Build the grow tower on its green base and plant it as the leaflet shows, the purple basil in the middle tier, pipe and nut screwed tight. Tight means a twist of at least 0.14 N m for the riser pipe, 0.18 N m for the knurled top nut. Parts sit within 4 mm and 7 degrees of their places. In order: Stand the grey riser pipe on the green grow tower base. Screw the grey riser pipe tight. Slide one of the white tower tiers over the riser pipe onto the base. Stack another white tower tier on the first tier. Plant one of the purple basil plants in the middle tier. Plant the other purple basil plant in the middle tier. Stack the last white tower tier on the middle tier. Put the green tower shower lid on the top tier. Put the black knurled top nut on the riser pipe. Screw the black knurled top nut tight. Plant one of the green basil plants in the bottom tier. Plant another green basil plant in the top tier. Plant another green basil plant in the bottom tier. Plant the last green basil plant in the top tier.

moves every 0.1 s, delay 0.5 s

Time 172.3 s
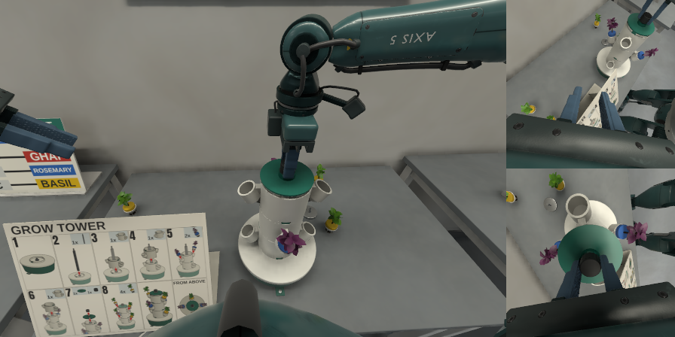C541 R517565326501600500501500400033e587502299 L426546320558574532549499413029e365537240

R500500500500448500500e503509504
R500500500500443500500
R500500500501442500500
R501501500501442500500
R500500500501442500500
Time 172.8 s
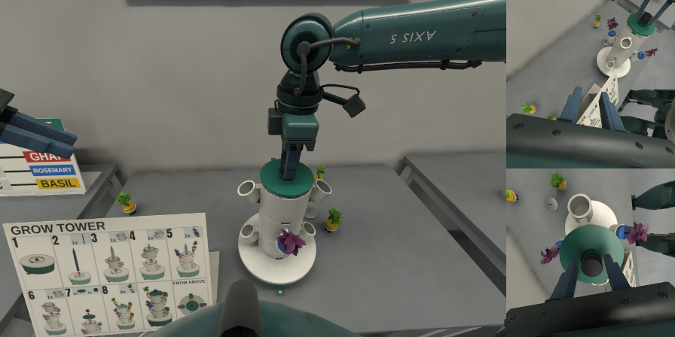C541 R517565326500600499514499401043e588503300 L426546320558574532549499413029e365537240

R500500500501442500500
R500500500500442500500e500508503
R500500500500443500500
R500500500501442500500
R500500500501442500500
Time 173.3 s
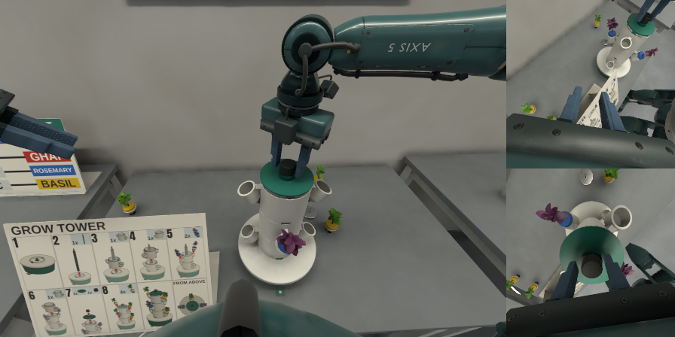C541 R517565326500600499592500461043e589509302 L426546320558574532549499413029e365537240

R500501500501442500500
R500500500501442500500e500507502
R500500500500442500500
R500500500500442500500
R500501500501442500500
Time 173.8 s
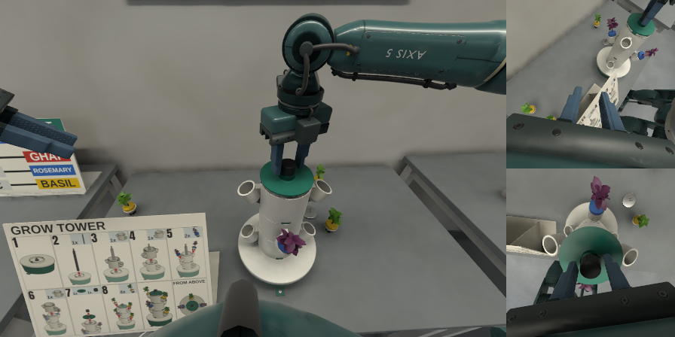C541 R517565326500600499580500560043e590514304 L426546320558574532549499413029e365537240

R500500500501442500500e500506502
R500500499501443500500
R500500500500442500500
R500501500500442499500
R500500500501443500500
